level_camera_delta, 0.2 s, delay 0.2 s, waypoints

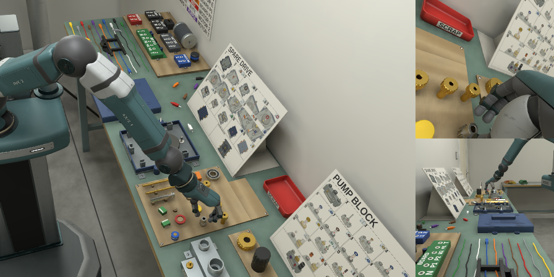R 123 1057 831, 3 100 -1, 97 -3 -24, 25, tips 15 27 124, 23 67 126, 6 68 125. Base. Camera 1109, 8 67 74, 99 -12 0

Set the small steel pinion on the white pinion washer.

R500513500500500500499t500500500i500501499m500501500 B501500500
